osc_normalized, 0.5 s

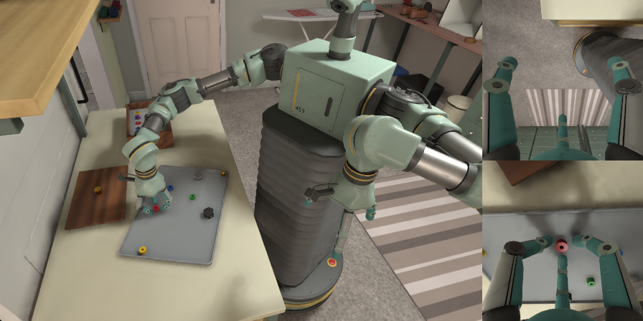R 573 -229 23, 0 0 -100, -99 -14 0, 35, tips 0 -26 147, 22 13 147, -22 12 147. L 363 270 240, 0 0 -100, 0 -100 0, 142, tips 0 82 147, 71 -41 147, -71 -41 147. Base. Camera 802 389 764, -53 -53 -66, -72 69 3

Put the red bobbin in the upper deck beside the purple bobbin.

[0.000, 0.000, -0.004, 0.000, 0.000, 0.000, 0.67, 0.000, 0.040, 0.001, -0.036, -0.019, 0.000, 0.035, -0.021, 0.000, 0.000, 0.000, 0.000, 0.000, 0.000, 0.000, -1.00, 0.000, 0.000, 0.000, 0.000, 0.000, 0.000, 0.000, 0.000, 0.000, 0.000, 0.000, 0.000]
